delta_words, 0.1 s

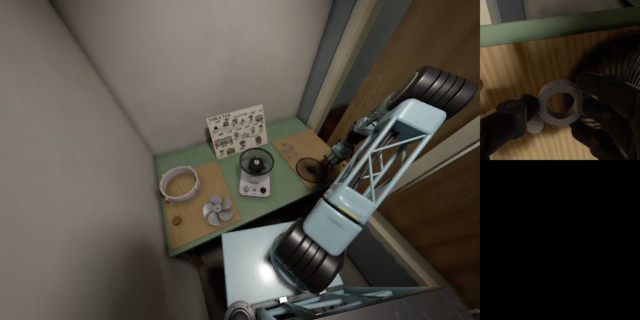R 613 836 639, -3 100 0, -97 -3 -24, 45, tips 0 -34 175, 30 24 177, 0 34 179, -30 25 177. Base. Camera 1700, 0 78 62, 100 0 0

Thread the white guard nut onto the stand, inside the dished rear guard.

R left 67 up 24 near 4 tipnear 1 ccw 7 close 15t500508498i500500500m500488498r500501500 B500500500
